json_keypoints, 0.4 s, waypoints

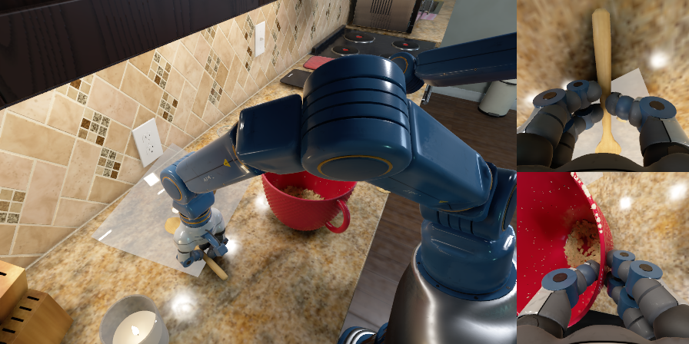R 166 430 1058, -31 41 -86, 92 -9 -38, 1, tips 0 -13 116, 15 11 119, -15 11 120. L -172 592 935, 0 -1 -100, -96 27 0, 2, tips 0 14 107, 15 -10 111, -15 -10 111. Camera -435 306 1491, 65 37 -66, 50 -86 1
{"right": {"points": [203.3, 381.3, 1161.4, 155.7, 431.0, 1062.4, 175.5, 429.0, 1054.3], "thumb": [0.0, -12.9, 116.3], "index": [15.1, 11.5, 119.5], "middle": [-15.1, 10.9, 120.5]}, "left": {"points": [-171.7, 592.8, 1054.9, -182.0, 595.0, 934.8, -161.0, 589.2, 934.9], "thumb": [0.0, 14.1, 107.3], "index": [15.0, -10.5, 110.6], "middle": [-15.3, -10.2, 110.8]}}

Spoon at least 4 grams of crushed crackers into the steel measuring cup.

{"right": {"points": [204.3, 381.4, 1161.3, 157.2, 431.0, 1062.2, 175.6, 429.2, 1054.6], "thumb": [0.0, -7.2, 112.9], "index": [14.3, 6.9, 117.7], "middle": [-14.5, 8.3, 119.4]}, "left": {"points": [-171.9, 592.7, 1057.5, -181.6, 594.9, 937.5, -161.8, 589.4, 937.5], "thumb": [0.0, 12.5, 106.1], "index": [15.0, -8.0, 108.9], "middle": [-15.2, -6.5, 108.4]}}
